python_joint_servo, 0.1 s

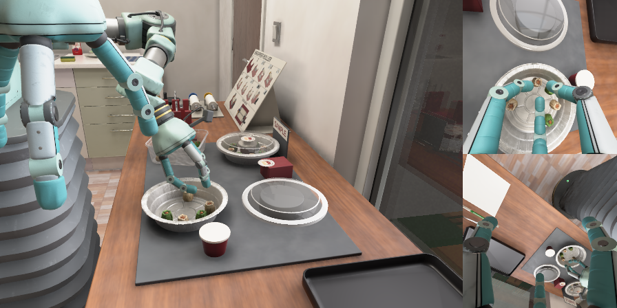R joints 123 79 -85 134 -116 145 94, 270 -361 314, 0 0 -100, 0 100 0, 142, tips 0 -82 147, 71 41 147, -71 41 147. L joints 91 15 -111 123 -159 78 35, 447 -53 83, 44 -33 -83, 29 -82 48, 26, tips 0 21 147, 18 -11 146, -18 -10 147. Torso joints 404. Base. Camera 331 -656 425, 27 87 -41, 96 -29 2
right.servo_j([2.148, 1.374, -1.482, 2.336, -2.017, 2.533, 1.638])
right.gripper.move(0.142)
right.move_thumb(0.000, -0.082, 0.147)
right.move_index(0.071, 0.041, 0.147)
right.move_middle(-0.071, 0.041, 0.147)
left.servo_j([1.581, 0.260, -1.937, 2.153, -2.778, 1.369, 0.612])
left.gripper.move(0.026)
left.move_thumb(0.000, 0.021, 0.147)
left.move_index(0.018, -0.011, 0.146)
left.move_middle(-0.018, -0.010, 0.147)
torso.move(0.404)
base.move(0.000, 0.000, 0.000)

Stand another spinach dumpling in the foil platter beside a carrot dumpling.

right.servo_j([2.161, 1.366, -1.481, 2.326, -2.020, 2.551, 1.627])
left.servo_j([1.708, 0.371, -1.873, 2.237, -2.516, 1.364, 0.561])
left.move_thumb(0.000, 0.020, 0.147)
left.move_index(0.018, -0.010, 0.147)
left.move_middle(-0.017, -0.010, 0.147)
torso.move(0.399)
